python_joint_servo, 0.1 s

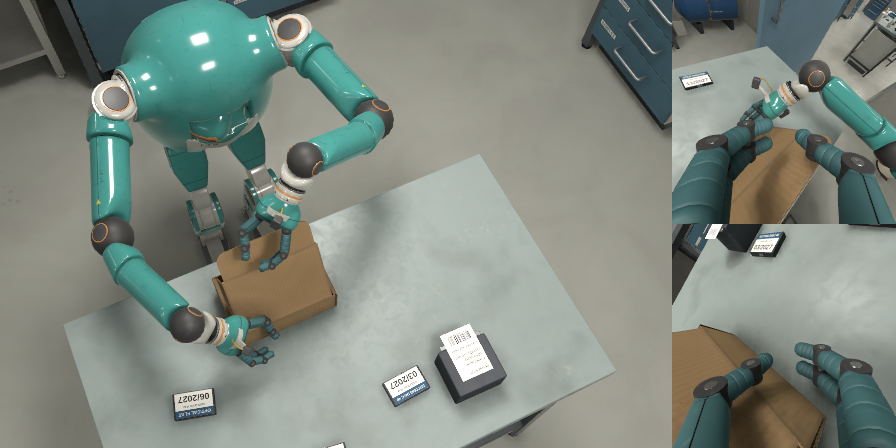R joints 98 45 -42 50 98 -75 81, 722 -114 927, 22 63 -74, 55 -71 -44, 24, tips 0 -21 146, 12 20 146, -12 21 147. L joints 116 40 -42 81 -96 74 -63, 612 -81 1147, 39 -66 -65, -70 -66 26, 24, tips 0 21 145, 12 -20 147, -12 -20 147. Torso joints 388. Base. Camera 1249 -215 2620, -39 19 -90, 42 91 1
right.servo_j([1.705, 0.778, -0.728, 0.879, 1.705, -1.310, 1.413])
right.gripper.move(0.024)
right.move_thumb(0.000, -0.021, 0.146)
right.move_index(0.012, 0.020, 0.146)
right.move_middle(-0.012, 0.021, 0.147)
left.servo_j([2.021, 0.702, -0.739, 1.420, -1.682, 1.291, -1.101])
left.gripper.move(0.024)
left.move_thumb(0.000, 0.021, 0.145)
left.move_index(0.012, -0.020, 0.147)
left.move_middle(-0.012, -0.020, 0.147)
torso.move(0.388)
base.move(0.000, 0.000, 0.000)

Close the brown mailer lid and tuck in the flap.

right.servo_j([1.700, 0.777, -0.729, 0.901, 1.700, -1.302, 1.431])
right.gripper.move(0.018)
right.move_thumb(0.000, -0.016, 0.146)
right.move_index(0.012, 0.016, 0.146)
right.move_middle(-0.012, 0.016, 0.147)
left.servo_j([1.997, 0.717, -0.743, 1.484, -1.695, 1.283, -1.086])
left.gripper.move(0.018)
left.move_thumb(0.000, 0.016, 0.145)
left.move_index(0.012, -0.015, 0.147)
left.move_middle(-0.012, -0.015, 0.147)
